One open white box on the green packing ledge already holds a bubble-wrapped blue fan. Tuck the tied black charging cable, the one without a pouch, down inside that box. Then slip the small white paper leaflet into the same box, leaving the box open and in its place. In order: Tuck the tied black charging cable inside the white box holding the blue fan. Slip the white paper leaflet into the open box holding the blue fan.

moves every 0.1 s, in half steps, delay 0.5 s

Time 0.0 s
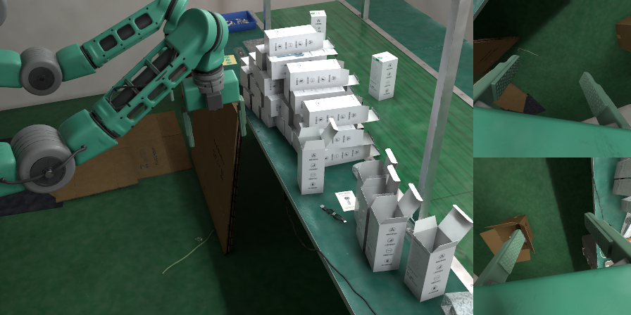C535 R480662498504600506598495521104e403638453 L452684596501600500440500420104e367646562

hold
B500501497
B500505490
B500510479
B501516467
B501520457
B501525447
B502529440
B502532433
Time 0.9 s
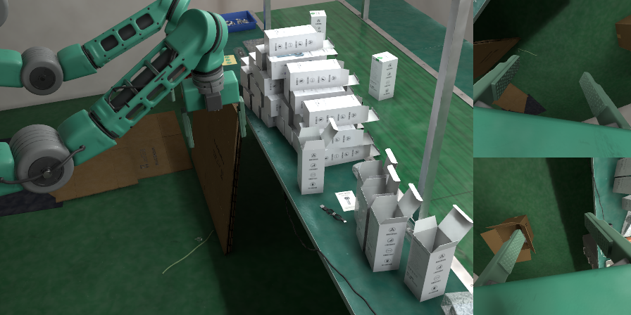C535 R480661497504600506598495520104e402638453 L454684596501600500439500421104e368646562

B503534427
B503537421
B503538419
B503539418
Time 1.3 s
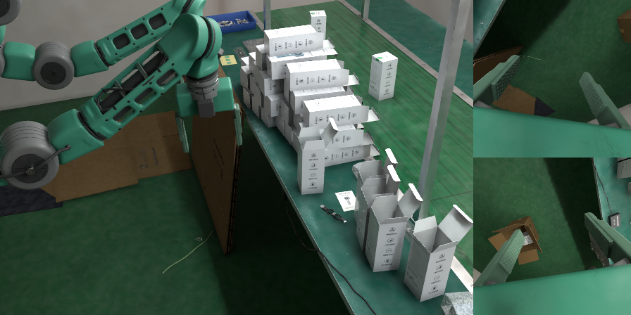C535 R478662490505600506600495506104e395638457 L464684591500600500429500430104e374646569

B503539417
B503539418
B503537422
B503534426
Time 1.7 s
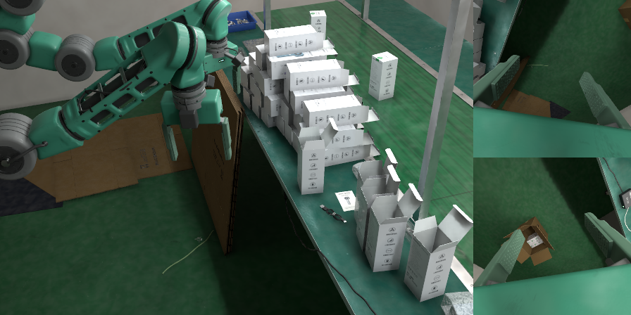C535 R472661480506600505599495485104e384638465 L481684582500600500415500447104e387646579

B503532431
B502529439
B501525448
B501521456
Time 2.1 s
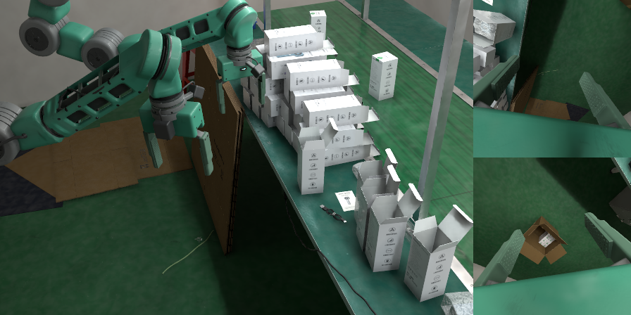C535 R463662471507600503592495462104e374638477 L496684568500600500405500468104e404646587

B501516466
B501510477
B500505488
hold
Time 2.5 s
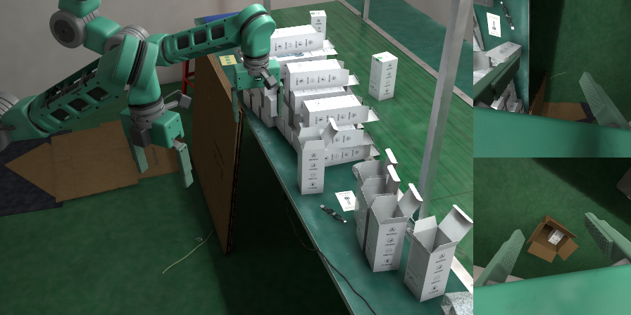C535 R454661465507600502583495445104e368638488 L505684554500600500401500487104e420646590

hold
hold
hold
hold
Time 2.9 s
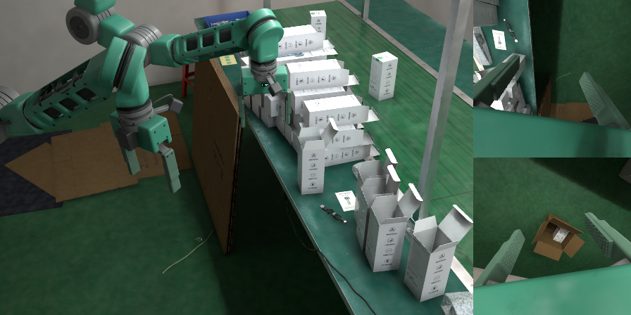C535 R450662463507600501578495437104e366638495 L509684547500600500400500496104e428646591

hold
R500506500e500506500 L500506500e500506500
R500516500e500516500 L500516500e500516500
R500528500e500528500 L500528500e500528500
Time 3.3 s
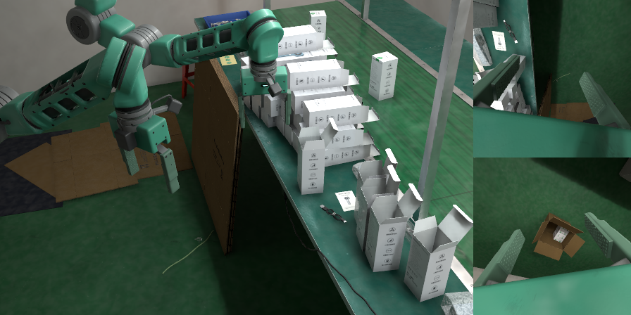C535 R450662463507600501578495437104e366638495 L508684546500600499400500496104e428646591

R500538500e500538500 L500538500e500538500
R500548500e500546500 L500546500e500546500
R500558500e500556500 L500556500e500552500
R500558500e500558500 L500560500e498554499
R500554500e500554500 L500556500e500554500
R500552500e500552500 L500554500e500552500
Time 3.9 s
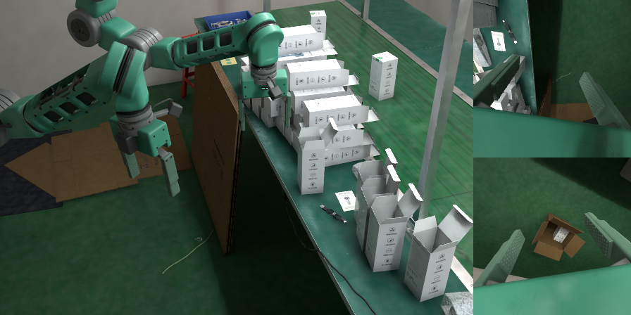C535 R450664463507600501578495437104e366641495 L508687546500600499400500496104e428648591

R500552500e500550500 L500550500e500552500
R500550500e500550500 L500550500e500550500
R500548500e500548500 L500548500e500550500
R500548500e500548500 L500548500e500548500
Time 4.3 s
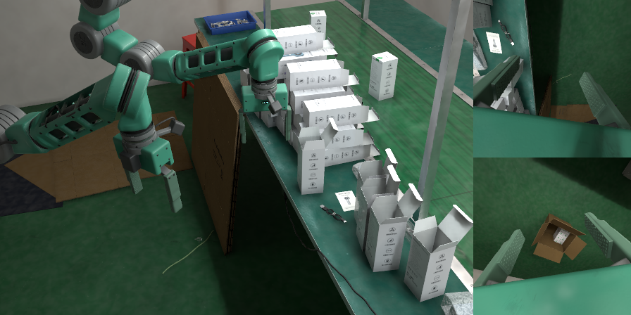C535 R450675463507600501578495437104e366651495 L509697546500600499400500496104e428658591

R500548500e500548500 L500548500e500548500
R500548500e500548500 L500548500e500548500
R500548500e500548500 L500548500e500548500
R500548500e500548500 L500548500e500548500
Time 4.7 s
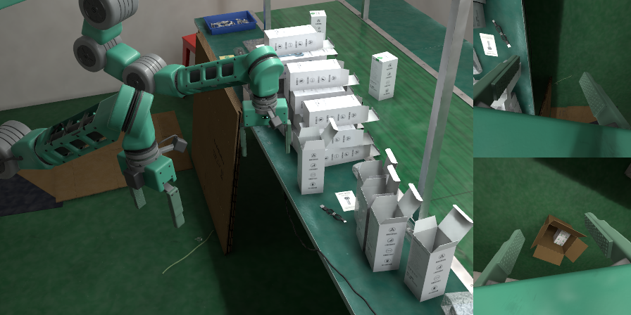C535 R450685463507600501578495437104e366661495 L509708546500600499400500496104e428668591

R500548500e500548500 L500548500e500548500
R500548500e500548500 L500548500e500548500
R500546500e500546500 L500546500e500546500
R500542500e500544500 L500542500e500544500
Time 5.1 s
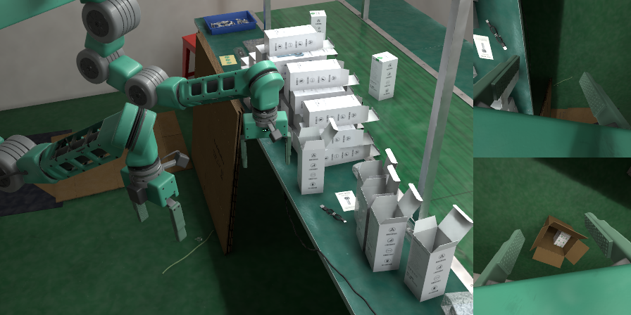C535 R450693463507600501578495437104e366671495 L509716546500600499400500496104e428678591

R500544500e500544500 L500544500e500544500
R500542500e500542500 L500542500e500544500
R500538500e500540500 L500538500e500542500
R500526500e502532499 L500526500e502534499
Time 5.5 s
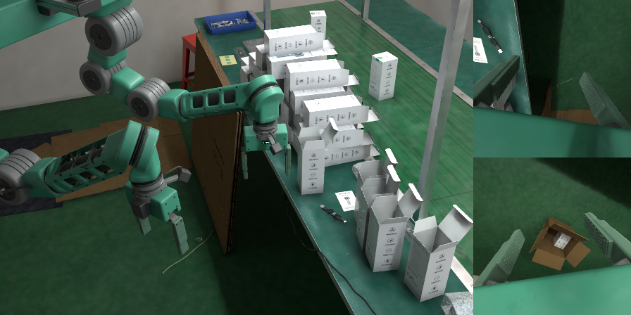C535 R450704463507600501578495437104e366680495 L509727546500600499400500496104e428687591

R500514500e502518499 L500514500e502520499
Re502508501
hold
hold
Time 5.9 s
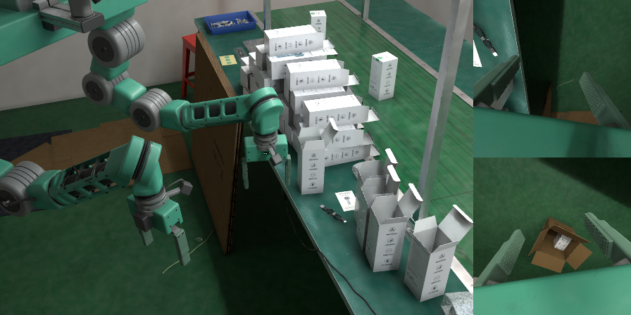C535 R450713463507600501578495437104e366689495 L509735546500600499400500496104e428696591

hold
L500502500500480500500
L500502500500458500500
L500500500500428500500
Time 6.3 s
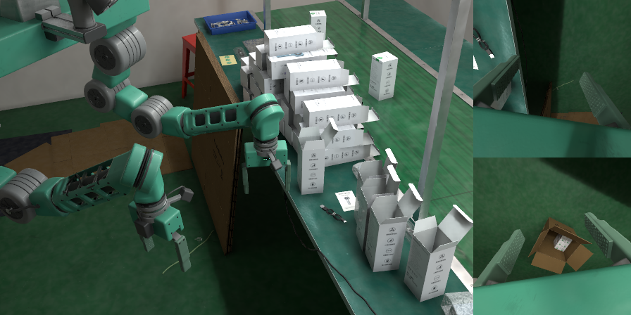C535 R450716463507600501578495437104e366693495 L509738546500600499400500496104e428701591

L501500498500410500500
L500500500499398502500
L500502500499396502500
L502500501500396500500
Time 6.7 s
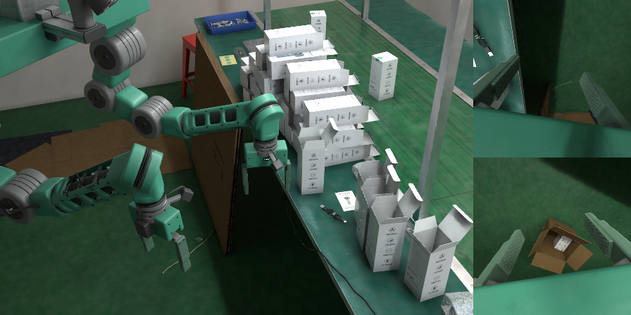C535 R450716463507600501578495437104e366693495 L508739546500600499401500489104e428701591

L500500500500396500500e502512499
L500500500500394500500
L500500500500396500500
L500500500500396500500
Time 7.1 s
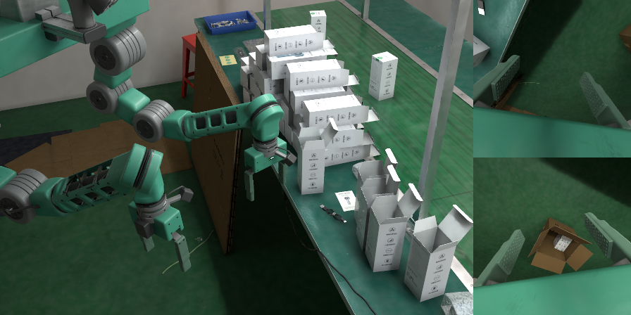C535 R450716463507600501578495437104e366693495 L508739546500600499425499434104e429704590

L500500500499396502500
L500502500499396502500
L500502500500396500500
L500500500500396500500
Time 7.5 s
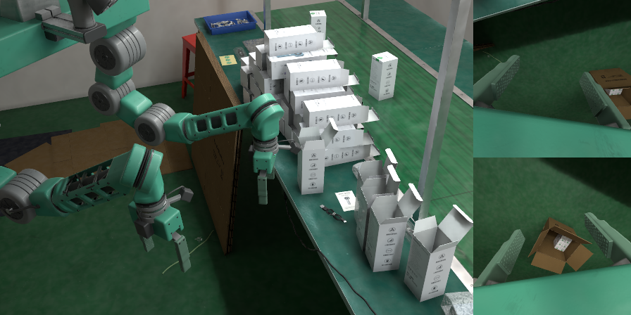C535 R450716463507600501578495437104e366693495 L508739547500600499486499401104e430707590

L500500500500398500500
L500500500499414502500
L502502501499436502493
L515510506500454500500
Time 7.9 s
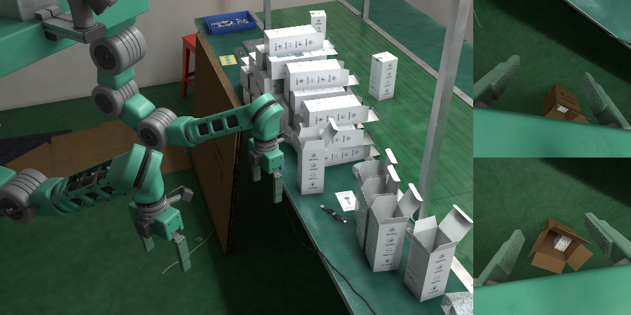C535 R450716463507600501578495437104e366693495 L509739546500600499554499416104e431710589

L530516511498464499483
L544524515498468499500
L549528518498464499474
L553530519498462499500
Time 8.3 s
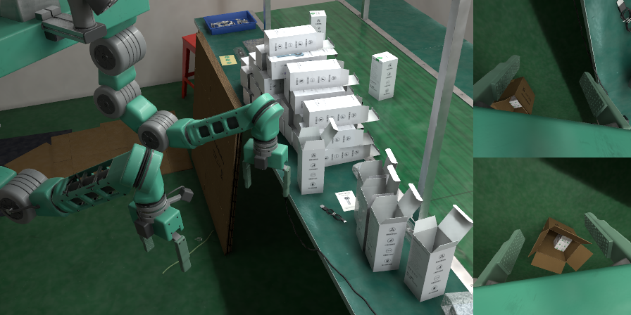C535 R450716463507600501578495437104e366693495 L509739546500600499593499464104e432712589

L553530519498462499473
L553530519498462499500
L552530521499462498481
L550530521499462498500
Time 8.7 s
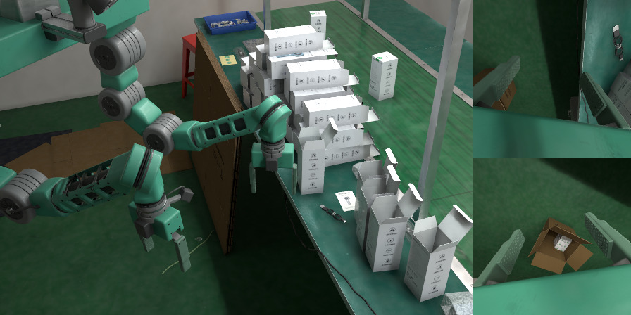C535 R450716463507600501578495437104e366693495 L515742549501600499599499489099e435715588

L551530519498462499487
L553530519498462499500
L553530519498462499485
L552530521499462498500
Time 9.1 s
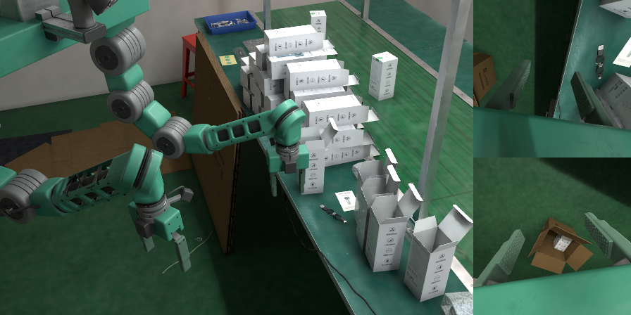C535 R450716463507600501578495437104e366693495 L525748552501600498599499515065e441718587

L551532519498462499483
L545530517498468499500
L540528514498472499500
L530522511499480498500
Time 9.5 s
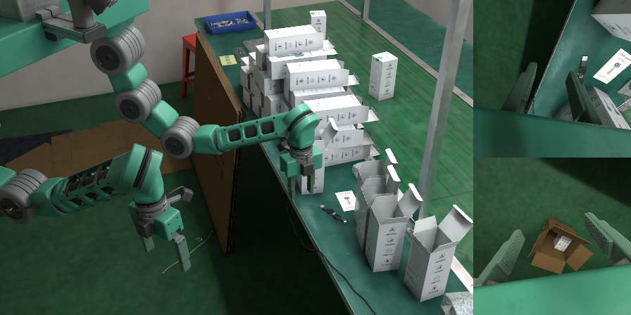C535 R450716463507600501578495437104e366693495 L535754556502600497592499540047e447718588

L519516507501486498500
L509508505
hold
hold
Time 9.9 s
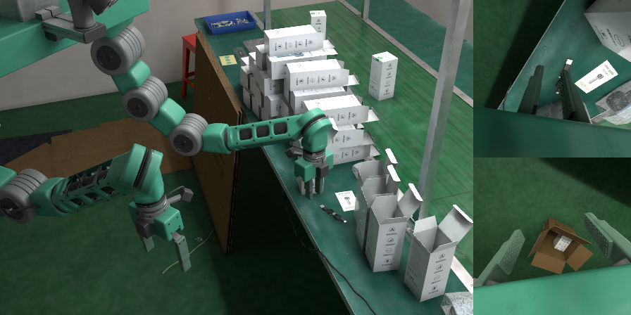C535 R450716463507600501578495437104e366693495 L545760560503600496580500560027e453716588

hold
L510514503500498500500
L517530505498496499500
L521542508498494499500
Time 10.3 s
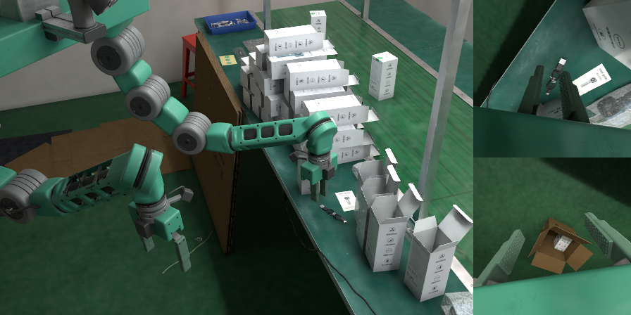C535 R450716463507600501578495437104e366693495 L548763561503600497574500567027e456715588

L519544507498494499500
L513538506
L508528502500496500500
L504522501
L502520501500500500490
